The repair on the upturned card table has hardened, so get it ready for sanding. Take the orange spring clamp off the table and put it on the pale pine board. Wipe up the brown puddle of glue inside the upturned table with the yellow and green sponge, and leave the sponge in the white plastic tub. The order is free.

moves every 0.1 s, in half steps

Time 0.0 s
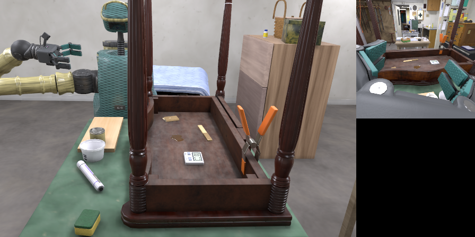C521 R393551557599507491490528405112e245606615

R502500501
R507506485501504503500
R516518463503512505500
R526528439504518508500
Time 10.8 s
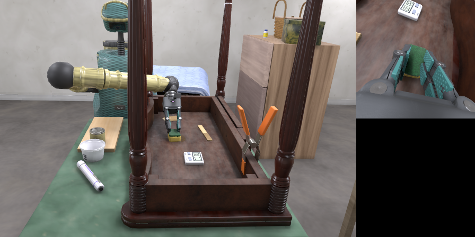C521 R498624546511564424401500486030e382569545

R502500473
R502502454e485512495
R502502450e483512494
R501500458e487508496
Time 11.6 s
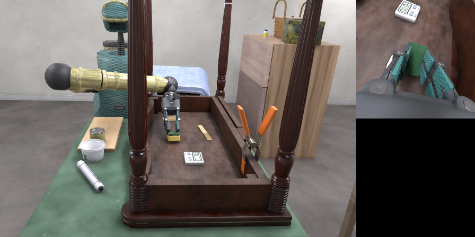C521 R496624545511564424401500486030e380570544

R488500580e525454519
R492502563e524444523
R503500528
R514502490
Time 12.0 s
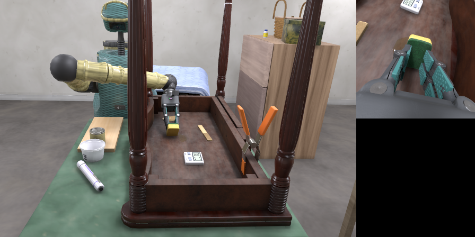C521 R496623555511564424401500486029e384562547

R521502450
R526502428
R528500421
R526500428
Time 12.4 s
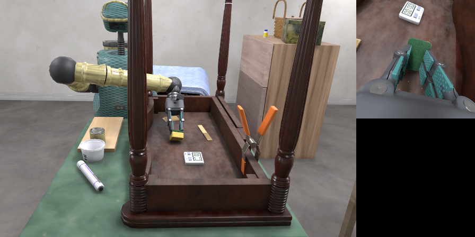C521 R502624540510565425401500487029e384564547

R522500459
R517500493
R510500533
R504500565
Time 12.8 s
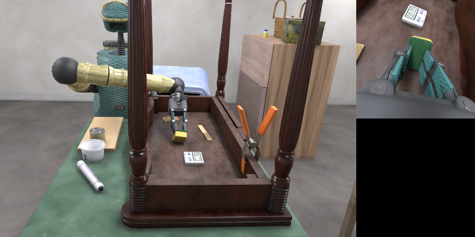C521 R504624542510565425401500486029e386564547

R502500583
R502500583
R505500563
R508500532
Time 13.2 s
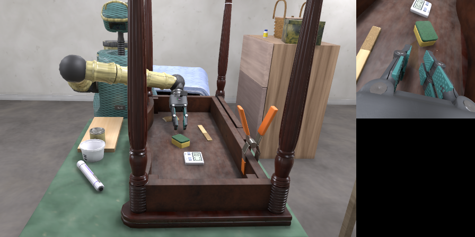C521 R506624557511564424401500486029e393562549

R518500491
R523500455
R525500430500500500500
R526500420
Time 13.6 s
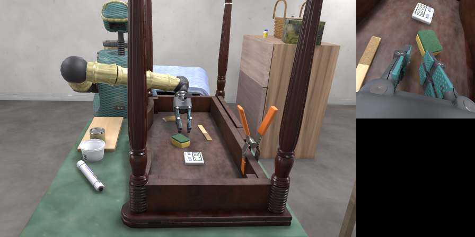C521 R511624546510564424401500486029e394563549

R524500434
R520498460
R513498498
R510498528
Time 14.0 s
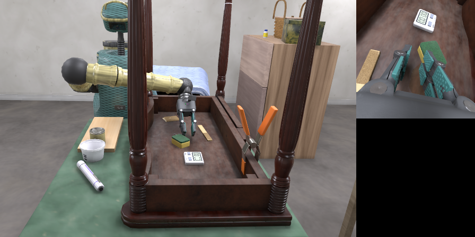C521 R514624541510565424401500486029e395565549

R506492544
R501484547
R498466531
R495446509
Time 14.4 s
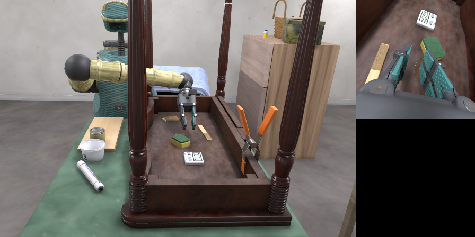C521 R515618548511564424401500486029e398562551

R489428494
R485420493
R476424490
R465434484e456476500
